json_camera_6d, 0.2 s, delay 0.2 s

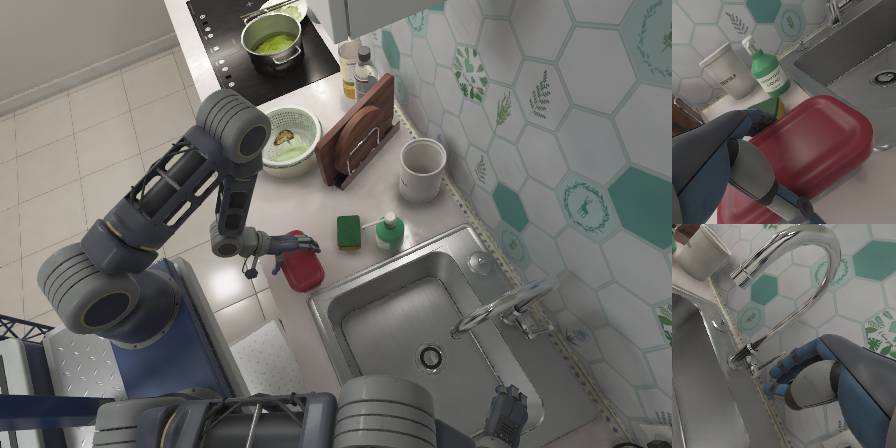R 310 329 730, 33 5 94, 43 -90 -11, 5, tips 13 30 104, 18 48 105, 4 48 105, -11 49 102. L -104 104 1038, 32 62 71, -87 50 -4, 81, tips 11 27 92, 17 -103 96, 4 -103 97, -10 -104 94. Camera 1866, -12 -43 -90
{"right": {"position": [0.310, 0.329, 0.730], "rotation": [-0.837, -0.443, 0.321, 0.433, -0.895, -0.107], "gripper": 0.005, "thumb": [0.013, 0.030, 0.104], "index": [0.018, 0.048, 0.105], "middle": [0.004, 0.048, 0.105], "ring": [-0.011, 0.049, 0.102]}, "left": {"position": [-0.104, 0.104, 1.038], "rotation": [0.381, 0.606, -0.698, -0.867, 0.496, -0.043], "gripper": 0.081, "thumb": [0.011, 0.027, 0.092], "index": [0.017, -0.103, 0.096], "middle": [0.004, -0.103, 0.097], "ring": [-0.010, -0.104, 0.094]}}

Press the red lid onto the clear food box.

{"right": {"position": [0.310, 0.329, 0.730], "rotation": [-0.837, -0.443, 0.321, 0.433, -0.895, -0.107], "gripper": 0.005, "thumb": [0.013, 0.031, 0.104], "index": [0.018, 0.048, 0.105], "middle": [0.003, 0.048, 0.106], "ring": [-0.011, 0.048, 0.102]}, "left": {"position": [-0.103, 0.104, 1.038], "rotation": [0.380, 0.606, -0.699, -0.868, 0.496, -0.042], "gripper": 0.081, "thumb": [0.012, 0.027, 0.092], "index": [0.017, -0.103, 0.095], "middle": [0.004, -0.103, 0.097], "ring": [-0.011, -0.103, 0.094]}}
